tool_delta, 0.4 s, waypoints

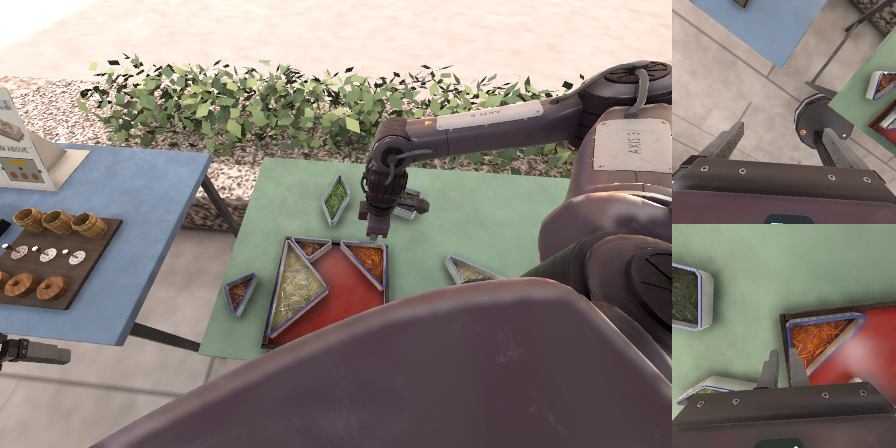R 99 592 343, 0 100 0, -13 0 -99, 14. L -472 444 15, 0 100 0, 91 0 42, 110. Base. Head -25 58. Camera 678, 0 85 53, 100 0 0

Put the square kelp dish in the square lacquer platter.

R544433492500500518510 L500501500500500500500 E501500
